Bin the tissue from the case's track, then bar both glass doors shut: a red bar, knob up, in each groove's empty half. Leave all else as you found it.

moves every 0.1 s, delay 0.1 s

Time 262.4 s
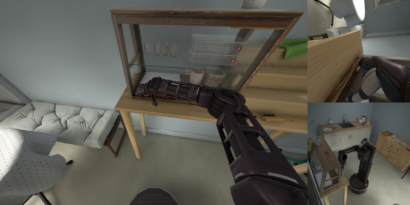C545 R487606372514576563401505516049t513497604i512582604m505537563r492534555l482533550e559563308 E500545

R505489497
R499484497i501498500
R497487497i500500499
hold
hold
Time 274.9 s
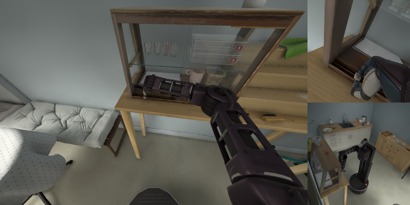C545 R487609370474597504517500599006t514523590i516546592m506536563r492534555l482533550e553562309 E500545

Ri500495499
Ri501496499
Rt500502500i500499500m500500499
Rt500504499i500498499m500500498r500500498l501500499
Rt500505500m499500500r500500501l501500500
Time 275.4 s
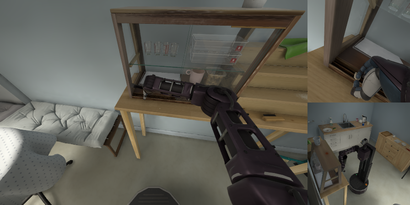C545 R487609370474597504517500599002t514524591i516540591m506536562r492534555l482533550e553562309 E500545

Rt500505500m500500501r500500501
Rt500505501m500500501r500500501l500500501
Rt500506500
R499500498t500506500
R499501498t500506500
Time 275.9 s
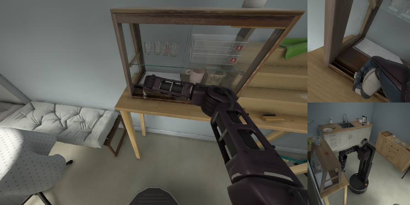C545 R487609370474597504517500599000t514530591i516540591m505536562r492534556l482533550e553562309 E500545

R499501498t500506499
R499502498t501507499
R499502498
R499502498t501507499
R499502498t501508498
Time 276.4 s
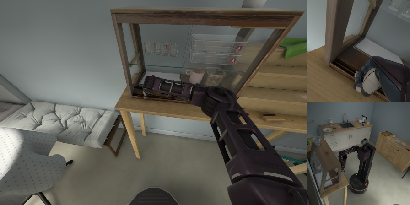C545 R487609369474597505517500599000t514534593i516542592m505536563r492534556l482533550e553562309 E500545

R499502498t501505496m500500499r500500499l500500499
R499502498t501505496i501495497m500500498r500500498l500500498
Ri501495497m500500497r500500497
R499501498m500500497l501500498
Rr500500498l501501498
Rm500500498r500501498
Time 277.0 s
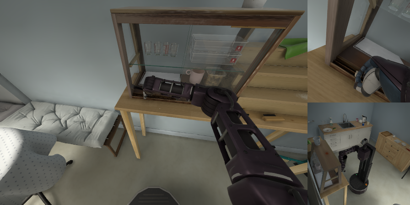C545 R487609369474597505517500599000t514534592i516542592m506536560r492534553l482533548e553562309 E500545

Rl500501499
hold
R499500498m500500499
R499500497
R498499495
R498498494
R498497494
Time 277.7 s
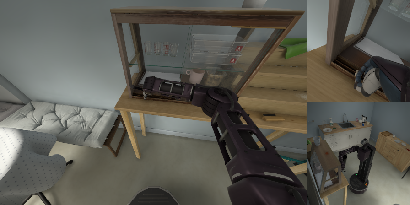C545 R487609368474597504517500599000t514534592i516543592m506537557r492535551l482534546e554562309 E500545

R498497494
R498497493
R498496491
R498496491
hold
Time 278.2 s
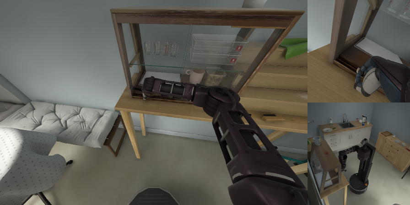C545 R486608365474597505517500599000t514534592i516542592m506537557r492535551l482534546e555562309 E500545

Ri500498499
Rm500500501
Rt501504497r500500501l500500501
Rt501504498i501498498
hold
Rt501504498
R499499499500498499500t501503498r500500499
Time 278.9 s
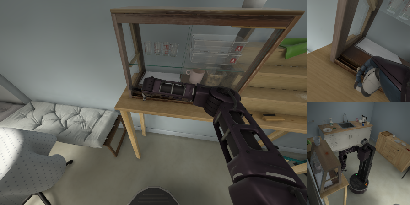C545 R486608364474597504517500599000t514535591i516543592m506537558r492534552l482534547e555561309 E500545

R498497499502490497500t501498499i500503500m500500501r500499500
R498495499505482495500t500490500i498512500m500500503r500500502l500499502e507493499
R499494499506477493500t500483501i499517501m500500504e508491499
R499494499506476493500t500485500i498514500r500500502l500499502e510490498
R498495499506476493500r500500502
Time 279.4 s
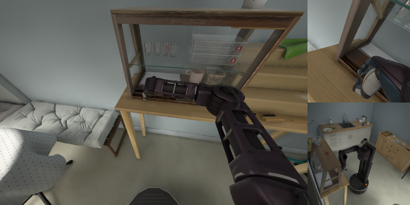C545 R486607364480598505495494600006t514526591i515554592m506536561r492534554l482533549e557560308 E500545

R499495501506477493500t500497499
R499497502505476493500r500500501
R499497502505476493500t500501500i500499500
R499497503506476493500
R500498504506476493500
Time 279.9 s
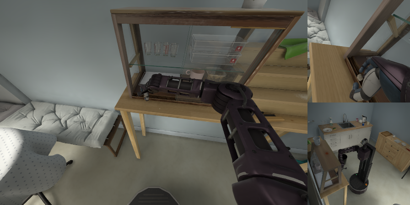C545 R486605365490599507454489588018t514518591i514561592m506537562r492534555l482533550e560556308 E500545

R499499504506476493500i499500500
R499499504506476493500
R499499504506476493500
R500499504506476493500
R500499504507476492500
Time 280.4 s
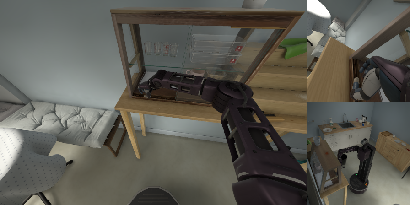C545 R486604367497599515421489560017t514519591i514560592m506537562r492534555l482533550e559556308 E500545

R500499504507476492500
R499499504506476493500
R499499503505477493500e487503503
R499499501504485495500
hold
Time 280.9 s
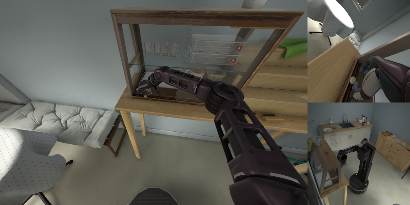C545 R487604370501597524403496522017t514519591i514560592m506537562r492534555l482533550e555559309 E500545

hold
R500499499500500500500
hold
hold
R499500499
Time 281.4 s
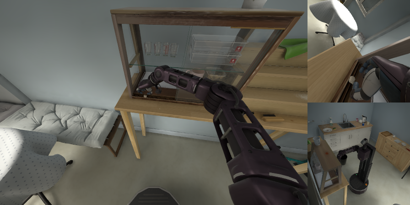C545 R487604370501597526401497517017t514519591i514560592m506537562r492534555l482533550e554559309 E500545

hold
R499501499
R500505501
R500510502
R500512502
R500510500
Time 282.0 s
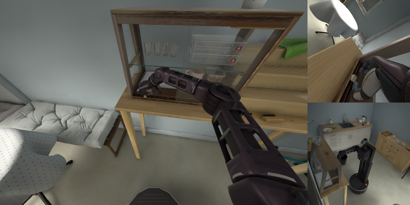C545 R487607371502597526401497517017t514519591i514560592m506537562r492534555l482533550e554560309 E500545

R500507500
R500506499
R499504499
hold
hold
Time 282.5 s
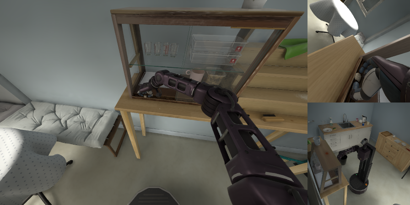C545 R488610372502597526401497517017t514519590i514560592m506537562r492534555l482533550e553562309 E500545

Rt501505500i501495500
R499499499
Ri501495500
Rt500502500i500495500
Rt500501500i500495500
Rt499498500i500495500
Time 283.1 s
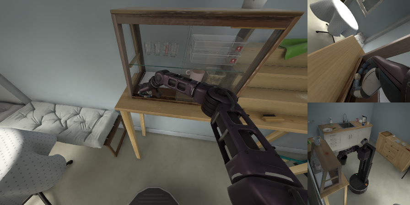C545 R488610371502597526401497517009t515524590i515554592m506537562r492534555l482533550e553562309 E500545

Rt500496500i501495500
Ri501495500
Rt500498500i501495500
Ri501495500
Ri501495499
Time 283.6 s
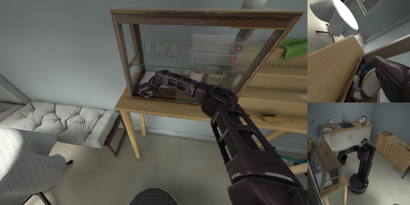C545 R488610371502597526401497517009t514520590i516547592m506537562r492534555l482533550e554562309 E500545

Ri500495499
Ri500495499
Ri500497499
Rt500504499i501498498m500500499r500500499
Ri500498498m500500498r500500498l501501498
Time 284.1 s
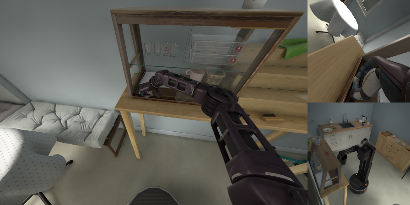C545 R488610371502597526401497517007t514520591i516541592m506537562r492534555l482533550e554562309 E500545

Rt500504499m500500497
Ri500498499r500500498
Rt500502499m500500498r500500498l500500498
Ri500497499m500500498r500500498
Rt500502500
Rr500501499
Rt500502500
Rt500503499i500497498
hold
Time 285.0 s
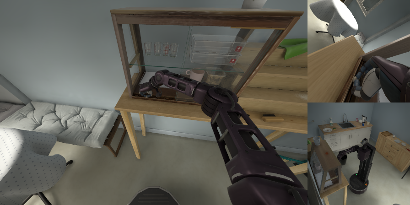C545 R488610372502597526401497517000t514525590i517539590m506537558r492535551l482533546e553562309 E500545

hold
Rt500502499
Rt500502499
hold
Rt500502499
hold
hold
Rt500503499
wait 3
R498499499
R498498499
R498495499
R499493499
R499492497
